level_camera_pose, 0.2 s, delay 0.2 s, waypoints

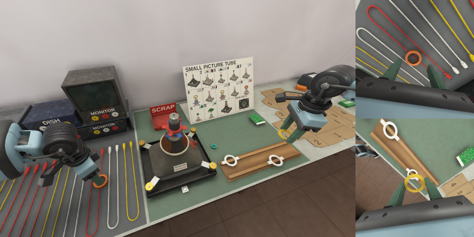R 397 386 319, 0 100 0, 20 0 98, 51. L -301 495 216, -1 100 0, -75 -1 67, 67. Base. Head 0 44. Camera 555, 0 70 72, 100 0 0
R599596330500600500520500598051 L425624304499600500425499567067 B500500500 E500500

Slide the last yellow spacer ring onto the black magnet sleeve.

R589586328499600499509501600039 L425624304499600500426499567067
